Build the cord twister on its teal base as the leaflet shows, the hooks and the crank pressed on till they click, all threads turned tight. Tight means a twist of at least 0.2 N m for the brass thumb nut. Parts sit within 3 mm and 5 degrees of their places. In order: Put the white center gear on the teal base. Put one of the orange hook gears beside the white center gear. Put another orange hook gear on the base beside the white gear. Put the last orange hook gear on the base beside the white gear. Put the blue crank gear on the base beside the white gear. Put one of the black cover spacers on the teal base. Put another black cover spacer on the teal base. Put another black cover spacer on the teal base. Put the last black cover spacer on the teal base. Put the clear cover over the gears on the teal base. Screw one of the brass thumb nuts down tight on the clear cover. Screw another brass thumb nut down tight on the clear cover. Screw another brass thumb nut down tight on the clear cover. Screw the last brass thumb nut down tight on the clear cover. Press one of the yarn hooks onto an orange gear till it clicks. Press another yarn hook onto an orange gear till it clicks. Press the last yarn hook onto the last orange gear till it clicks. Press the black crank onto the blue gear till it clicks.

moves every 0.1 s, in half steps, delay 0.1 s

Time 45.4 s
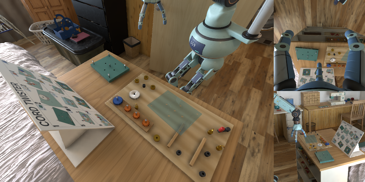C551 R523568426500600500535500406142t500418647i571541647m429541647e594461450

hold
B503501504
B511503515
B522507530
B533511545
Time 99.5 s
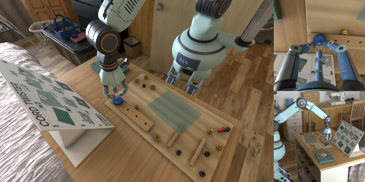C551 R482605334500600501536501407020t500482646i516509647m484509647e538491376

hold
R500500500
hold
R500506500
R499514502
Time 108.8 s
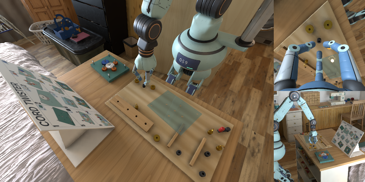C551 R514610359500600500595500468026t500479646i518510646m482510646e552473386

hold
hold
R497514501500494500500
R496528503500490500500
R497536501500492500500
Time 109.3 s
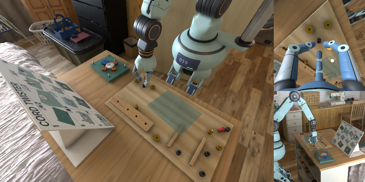C551 R514611359500600500595500470026t500479646i518510646m482510646e551474386

R498538499
R500532500
R500520500
R502510501
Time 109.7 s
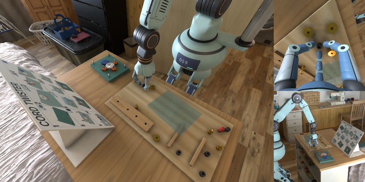C551 R514618359500600500596500473026t500479646i518510646m482510646e547478383

hold
hold
Rt500504500i497498500m504498500
hold
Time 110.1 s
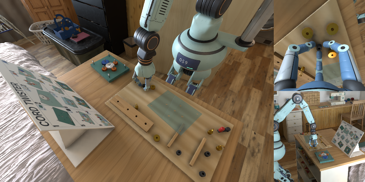C551 R514620359500600500596500473025t500479646i518510646m482510646e546479382

Rt500504500
Rt500504500i497498500m504498500
Rt500504500i497498500m504498500
Rt500504500i497498500m504498500
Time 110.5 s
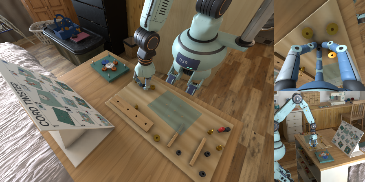C551 R514620359500600500596500473016t500485646i514508646m486508646e546479382

Rt500504500i497498500m504498500
Rt500502499i497499499m503498499
Rt500505497i492496496m508495496
Rt500509495i487493492m513493492
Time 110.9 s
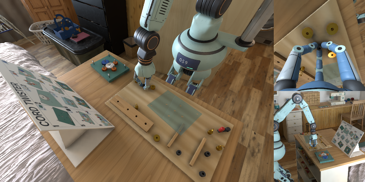C551 R514619359500600500596500473012t500486647i513507647m488507647e546479382

R498496499t500510495m513493492
R500484500
R500466500
R499452502
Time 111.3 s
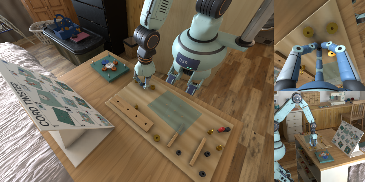C551 R514616359500600500596500473010t500487646i512507646m489506646e548477384

R484440506
R458436513
R432446523
R410466530501502498500
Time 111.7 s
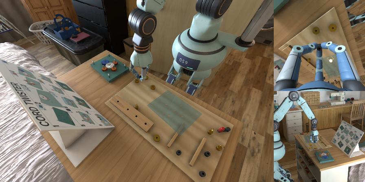C551 R505603362500600499596500473010t500487646i512507646m489506646e551471390

R398482533
R392494535
R395500534
R403504531501502503500
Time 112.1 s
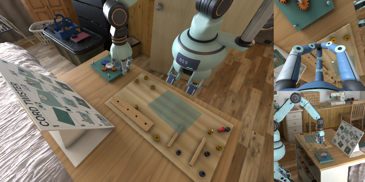C551 R485601368501600500596499472010t500487646i512507646m489506646e544476393

R414508528
R430514522
R453520515
R476522509
